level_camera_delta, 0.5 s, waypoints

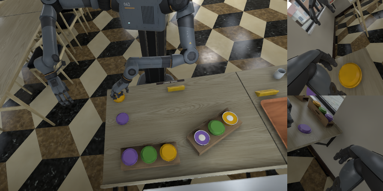R -545 734 510, 1 100 0, 42 0 -91, 88, tips 17 -6 124, 28 99 124, 6 99 125, -17 99 121. L -241 817 554, -2 100 -1, 90 2 44, 70, tips 17 -3 123, 27 -90 125, 6 -90 125, -13 -40 67. Base. Camera 881, -9 83 54, 99 11 0

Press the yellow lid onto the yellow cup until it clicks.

R500500500500500500499t500500500i500500500m500500501r500500500 L470520515500501501501t500500500i500501500m500500500r500500499
